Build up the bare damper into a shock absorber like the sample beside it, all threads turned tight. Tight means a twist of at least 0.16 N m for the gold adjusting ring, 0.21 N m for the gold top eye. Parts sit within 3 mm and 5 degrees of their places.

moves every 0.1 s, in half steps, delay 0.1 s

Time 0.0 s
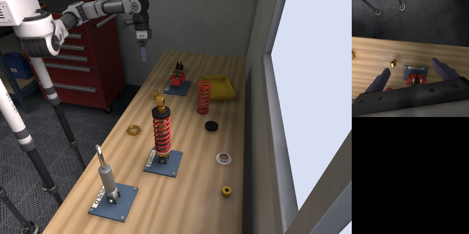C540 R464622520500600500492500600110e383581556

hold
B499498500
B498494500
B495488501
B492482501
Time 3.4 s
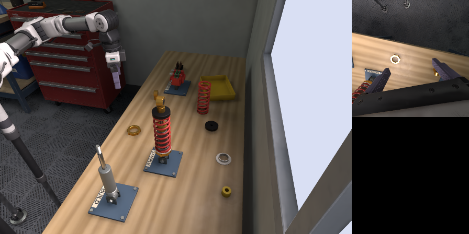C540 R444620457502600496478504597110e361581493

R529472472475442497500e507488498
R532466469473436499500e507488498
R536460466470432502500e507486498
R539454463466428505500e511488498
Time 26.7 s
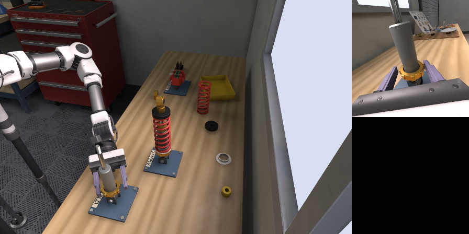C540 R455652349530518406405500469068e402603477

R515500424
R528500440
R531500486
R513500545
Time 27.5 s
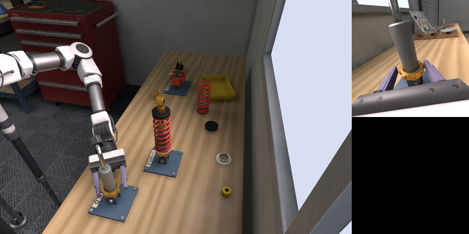C540 R454653348531518406405500469068e401605478

R515500424
R530500441
R531500486
R511500545
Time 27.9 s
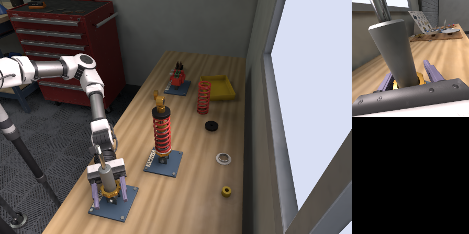C540 R458653339530518406405500469068e405613472

R485500576
R472500560
R467500520
R474500495
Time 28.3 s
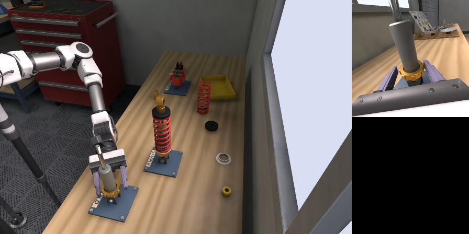C540 R455653349530518406405500469068e403603477

hold
hold
R507500458
R521500425
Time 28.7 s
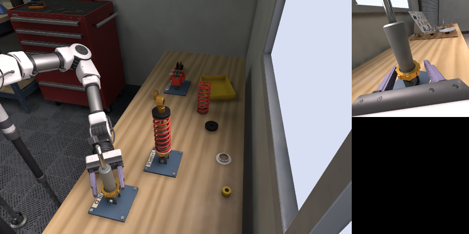C540 R454653347531518407405500468069e401607477

R531500437
R531500486e528496481
R511500545e503450516
R485500576
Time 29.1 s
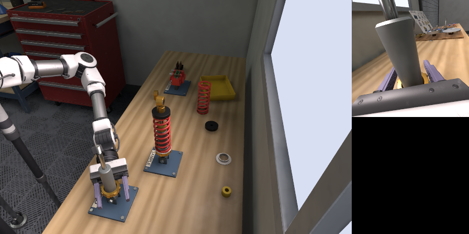C540 R459653340530518406405500469069e406611472

R470500559
R469500514
R488500457
R515500424
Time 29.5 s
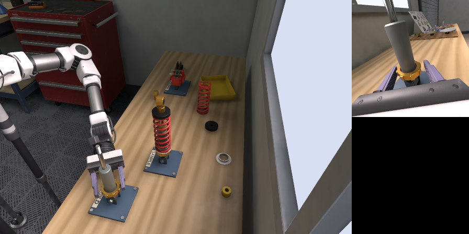C540 R454653348531518406405500469069e401605478

R529500438
R532500482
R514500543
R488500574
